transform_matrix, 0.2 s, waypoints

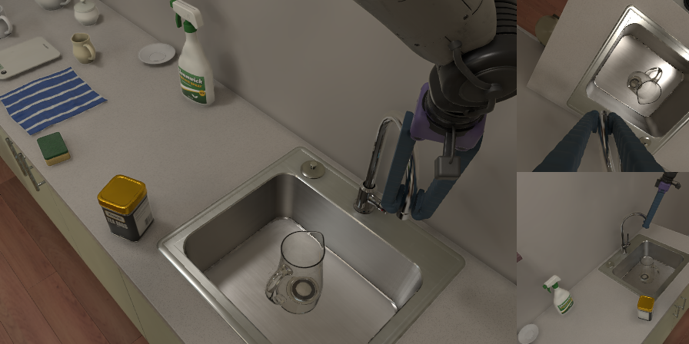R 862 -11 230, 24 24 -94, -69 72 0, 19. Camera 396 -372 864, 30 62 -73, 90 -44 0
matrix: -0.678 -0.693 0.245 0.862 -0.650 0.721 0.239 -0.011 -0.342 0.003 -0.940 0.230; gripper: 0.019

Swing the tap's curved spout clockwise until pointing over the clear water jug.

matrix: -0.757 -0.593 0.273 0.840 -0.556 0.805 0.205 -0.001 -0.342 0.003 -0.940 0.230; gripper: 0.000
